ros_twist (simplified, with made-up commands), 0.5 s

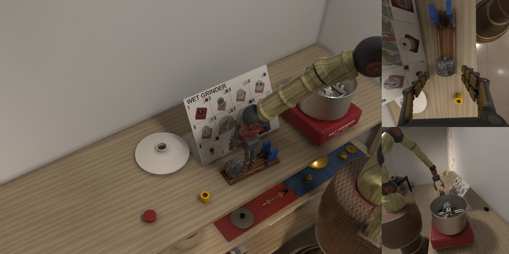R 505 211 128, 19 -7 -98, -92 33 -20, 90. Base. Camera -35 1078 1360, 46 -51 -73, -74 -67 -1

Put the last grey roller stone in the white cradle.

twist: {linear: {x: 0.001, y: -0.001, z: -0.004}, angular: {x: 0.00, y: 0.00, z: 0.00}}
gripper: {position: 0.090}
cmd_vel: {linear: {x: 0.000, y: 0.000}, angular: {z: 0.000}}
